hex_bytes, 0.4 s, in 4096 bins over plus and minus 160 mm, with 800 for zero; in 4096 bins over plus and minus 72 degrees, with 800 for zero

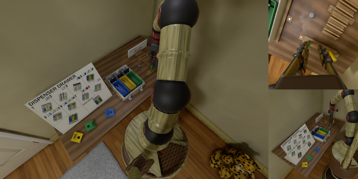R 146 727 682, -1 100 -1, 31 1 95, 28. Base. Camera 857, 0 87 49, 100 0 0

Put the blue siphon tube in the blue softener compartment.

67F9627FB7FD7FA95EC99800800800
